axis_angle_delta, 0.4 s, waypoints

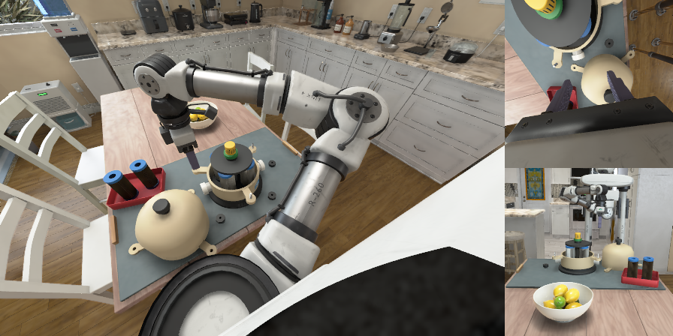R 633 -34 299, 1 -1 -100, -100 -2 -1, 65. Base. Head -27 49. Camera 239 -35 652, 58 -30 -75, -45 -89 0

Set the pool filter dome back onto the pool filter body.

position: -4.2 11.3 -1.7; rotation: 0.02 0.01 1.00 12.6
head: 0.1 0.0
